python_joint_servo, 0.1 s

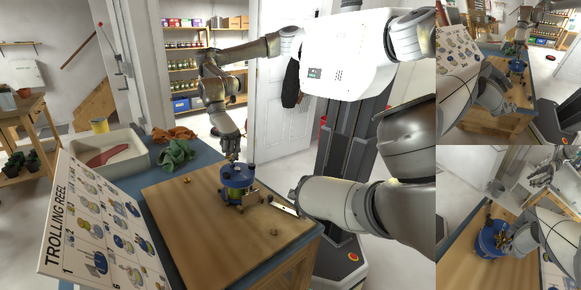R joints 71 43 -80 113 81 -45 -8, 548 12 163, 0 -3 -100, 0 100 -3, 8, tips 16 34 134, 18 67 135, 7 48 67, -11 46 60. L joints 64 76 -77 82 149 -73 -44, 539 362 214, -56 -32 -76, -50 87 0, 36, tips 14 -25 134, 26 -76 135, 7 -76 136, -11 -43 71. Torso joints 803. Base. Camera 852 558 498, -39 -82 -43, -89 44 -4
right.servo_j([1.235, 0.759, -1.399, 1.967, 1.410, -0.788, -0.146])
right.gripper.move(0.008)
right.move_thumb(0.016, 0.034, 0.134)
right.move_index(0.018, 0.067, 0.135)
right.move_middle(0.007, 0.048, 0.067)
right.move_ring(-0.011, 0.046, 0.060)
left.servo_j([1.120, 1.318, -1.335, 1.428, 2.602, -1.278, -0.768])
left.gripper.move(0.036)
left.move_thumb(0.014, -0.025, 0.134)
left.move_index(0.026, -0.076, 0.135)
left.move_middle(0.007, -0.076, 0.136)
left.move_ring(-0.011, -0.043, 0.071)
torso.move(0.803)
base.move(0.000, 0.000, 0.000)

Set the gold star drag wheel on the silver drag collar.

right.servo_j([1.233, 0.759, -1.400, 1.969, 1.406, -0.787, -0.143])
right.gripper.move(0.000)
right.move_thumb(0.015, 0.048, 0.130)
right.move_index(0.019, 0.054, 0.131)
right.move_middle(0.007, 0.048, 0.068)
left.move_thumb(0.015, -0.025, 0.134)
left.move_ring(-0.011, -0.044, 0.070)
